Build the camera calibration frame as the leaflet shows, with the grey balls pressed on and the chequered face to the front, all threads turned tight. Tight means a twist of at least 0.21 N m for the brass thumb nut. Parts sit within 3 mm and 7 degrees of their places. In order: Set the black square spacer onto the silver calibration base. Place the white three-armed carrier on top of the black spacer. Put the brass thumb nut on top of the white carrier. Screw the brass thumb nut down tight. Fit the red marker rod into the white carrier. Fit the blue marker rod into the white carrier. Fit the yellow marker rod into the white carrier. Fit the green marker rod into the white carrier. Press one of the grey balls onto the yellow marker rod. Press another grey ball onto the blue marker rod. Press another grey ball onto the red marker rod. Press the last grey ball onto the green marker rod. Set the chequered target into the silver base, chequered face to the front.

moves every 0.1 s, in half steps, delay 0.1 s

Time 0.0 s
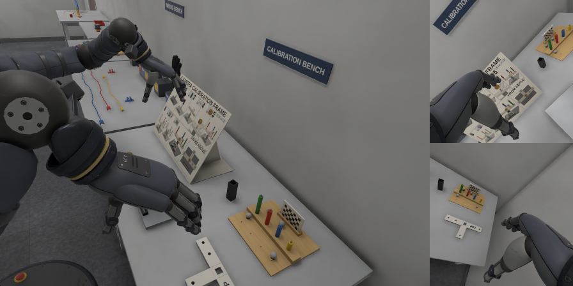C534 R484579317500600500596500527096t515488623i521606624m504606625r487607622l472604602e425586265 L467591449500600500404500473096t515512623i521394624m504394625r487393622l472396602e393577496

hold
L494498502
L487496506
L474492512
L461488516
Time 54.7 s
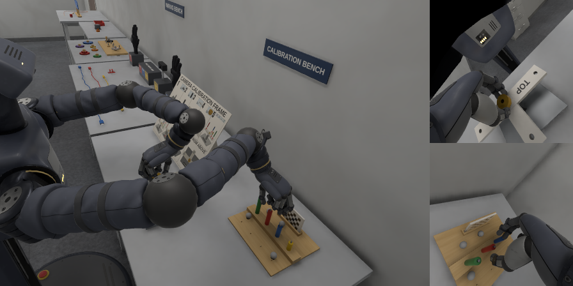C534 R555644390500600500586500450040t515520624i524575626m506575626r490540566l478539560e489587335 L466640411499600499599501511024t514473624i524434625m506434625r490458556l478458551e435597463

L500500500502550499500e492444452
hold
L500500500500506500500t501486496i498508498
hold
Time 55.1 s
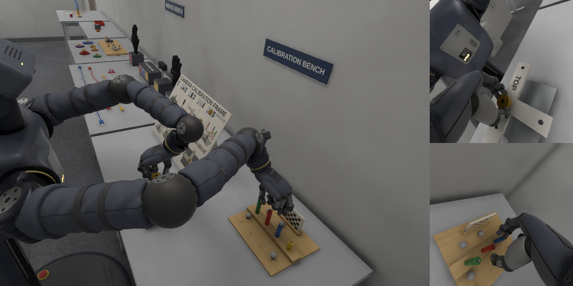C534 R555644390500600500586500450040t515520624i524575626m506575626r490540566l478539560e489587335 L466640411499600500599501488024t514473624i524434625m506435625r490458556l478458551e434590457

hold
L499500498499490498500t500493498i500504499m500504499
L499500498499476498500t499500500i501500500m500501500e502516520
L500500500500454500500t500501500i500499500m500499500
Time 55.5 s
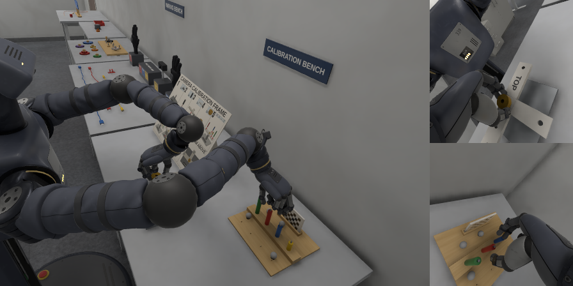C534 R555644390500600500586500450040t515520624i524575626m506575626r490540566l478539560e489587335 L466640411500600500600500496025t514474624i524434625m506434625r490458556l478458551e435591459

L500500500500430500500t500502500i500497500m500497500e498528555
L500498500500410500500t501503500i500496500m500496500
L499500502500400500500t501503500i500497500e477520590
L499498502500396500500
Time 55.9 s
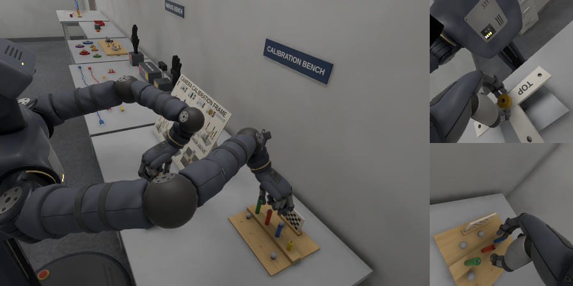C534 R555644390500600500586500450040t515520624i524575626m506575626r490540566l478539560e489587335 L466640411500600501584500554032t514477624i524430625m506430625r490458556l478458551e432595473

L498498501498394501500m500498500r500502503l500501501
L498498501498392499500r500502506l501502505e445474587
L498500501499392498500i500499500r500502506l500501504
L498500501499394498500t501501500r500500503l500500504e433434555
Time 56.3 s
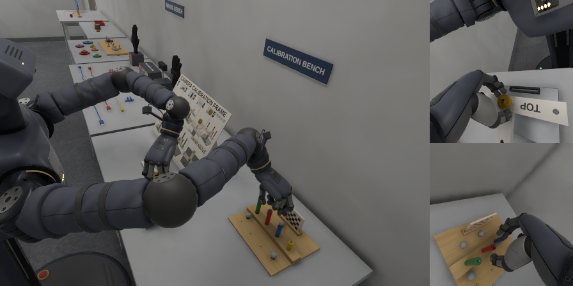C534 R555644390500600500586500450040t515520624i524575626m506575626r490540566l478539560e489587335 L466640411500600501521499598034t514478624i524429625m506428625r490460561l478460555e421591491

L500500500498394499500r500500502l500501504
L500498500499398498500r500500502l501501504e433388499
L498498499500402500500e434362453
L497498497500406500500r500500502
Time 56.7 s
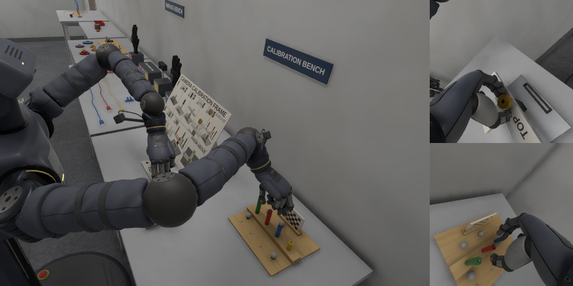C534 R555644390500600500586500450040t515520624i524575626m506575626r490540566l478539560e489587335 L466640411500600500449499586036t515479624i524428625m506428625r490460564l479461559e407568491

L499500496500410500500r500500502e427344346
L499498498500412500500
L501498502499412498500e428406292
L501498502499412498500e439450308
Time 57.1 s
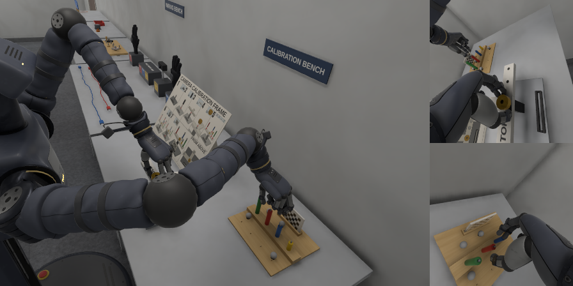C534 R555644390500600500586500450040t515520624i524575626m506575626r490540566l478539560e489587335 L466640411500600500407500537036t515479624i524428625m506428625r490460566l479461559e392541454

L501498502500416500500e453482341
L502498501500444500500
hold
hold
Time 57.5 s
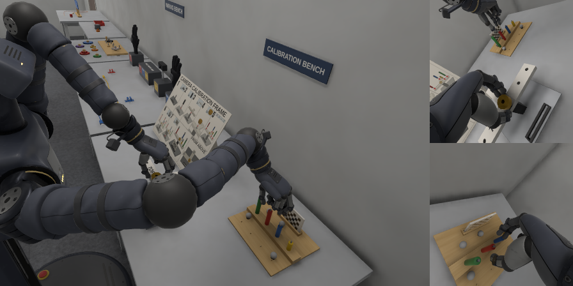C534 R555644390500600501586500450040t515520624i524575626m506575626r490540566l478539560e489587335 L466640411500600500400500497036t515479624i524428625m506428625r490460566l479461559e385539432

L500500500500500500500
hold
Lt500497500i500502500m501504500
L500500500500502500500t500490500i500510500m501505500e503500512
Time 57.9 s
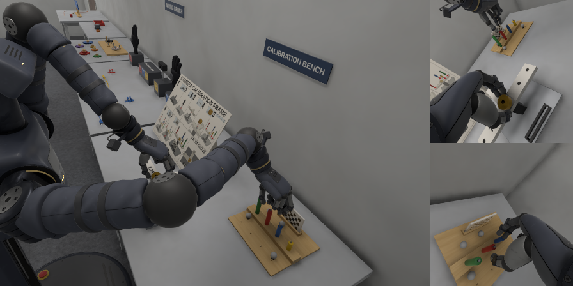C534 R555644390500600500586500450040t515520624i524575626m506575626r490540566l478539560e489587335 L466640411500600500400500497034t515478624i524429625m506429625r490460566l479461559e385539432

L499500502500504500500m500505500e506498519
L499500502500506500500t500502500i500505500m500506500e507498523
L501500502500510500500t500497499i499501499m500502499e507500525
L500502500500520500500t500491498i499504499m500503499r500500498l500500499e514502546
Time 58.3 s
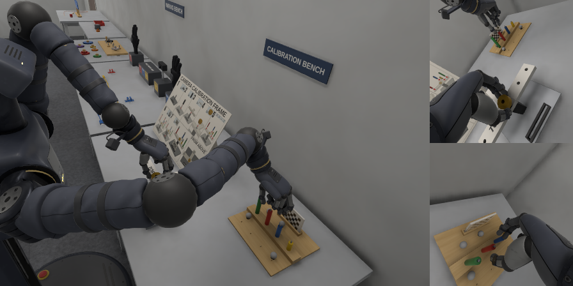C534 R555644390500600500586500450040t515520624i524575626m506575626r490540566l478539560e489587335 L466640411500600500400500502027t516476624i524435625m506434626r490460566l479461559e387539437

L498500501500532500500t501484496i499506498m500504498r500500497l500500497e524506581
L498500499498554501500t500487497i499505499m500503499l501500497e546526647
L499500498498576501500i499506498m500504498r500500497
L502500501498582501500t501488497i499507498m500506498r500500497l501499498
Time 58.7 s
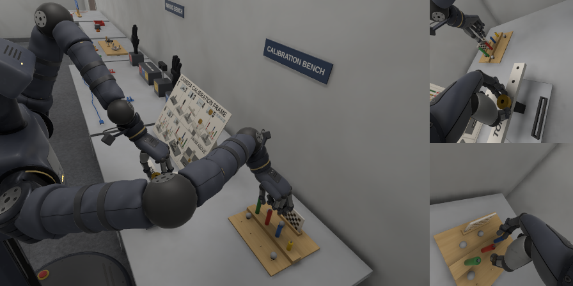C534 R555643390500600501586500450040t515520624i524575626m506575626r490540566l478539560e489587335 L466640411500600500408500539025t514474624i524435625m506434625r490460563l479461556e396545465

L502500501500580500500l500500498
L500500500500580500500r500500497l500500498e555638630
L500500500500584500500t500486496i499507498l500500498
L500500500500588500500t500484496i499508498m500506498r500499497l500499498
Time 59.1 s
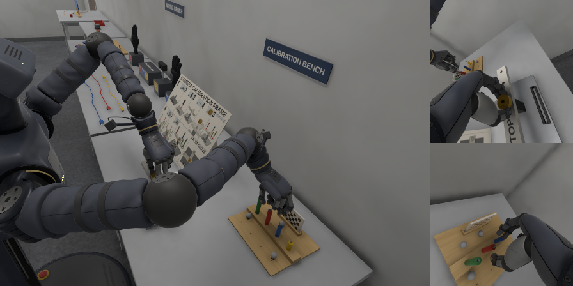C534 R555644390500600500586500450040t515520624i524575626m506575626r490540566l478539560e489587335 L466640411500600501445499584024t516474624i524435625m506435625r491460559l479461554e409574495

L500500500500592500500t499486496m500505498l500499498e554616519
L500500500500596500500t499484496m499506498
L500500500500600500500t499485496i498509497r499499499l500499499e558572464
L500500500500602500500
